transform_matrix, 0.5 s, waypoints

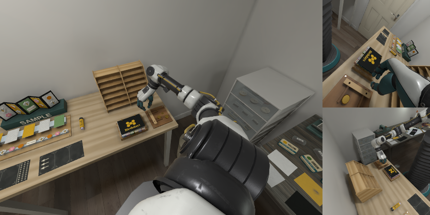R 418 -460 112, 0 0 -100, 46 89 0, 13, tips 15 33 124, 23 61 126, 6 61 125, -10 40 66, -21 39 60. Base. Head -55 48. Camera 35 -73 710, 39 -54 -74, -82 -58 0
matrix: -0.888 0.459 -0.004 0.418 0.459 0.888 0.004 -0.460 0.005 0.002 -1.000 0.112; gripper: 0.013; thumb: 0.015 0.033 0.124; index: 0.023 0.061 0.126; middle: 0.006 0.061 0.125; ring: -0.010 0.040 0.066; little: -0.021 0.039 0.060
base: 0.000 0.000 0.000
head: -0.956 0.836

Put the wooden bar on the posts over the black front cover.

matrix: -0.890 0.457 -0.003 0.418 0.457 0.890 -0.004 -0.458 0.001 -0.005 -1.000 0.113; gripper: 0.014; thumb: 0.014 0.033 0.124; index: 0.023 0.062 0.126; ring: -0.010 0.040 0.065
base: -0.028 -0.033 -0.028
